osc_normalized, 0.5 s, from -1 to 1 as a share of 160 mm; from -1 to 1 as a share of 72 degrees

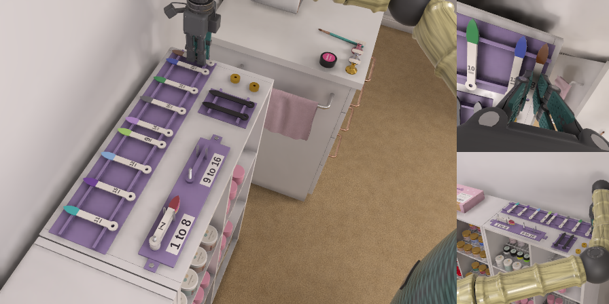R 894 -212 28, -1 0 -100, 33 -95 0, 13. Camera 289 515 862, 33 -51 -79, -77 -63 9

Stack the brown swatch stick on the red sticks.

[-0.050, 0.079, 0.206, 0.001, 0.001, -0.035, 0.99]
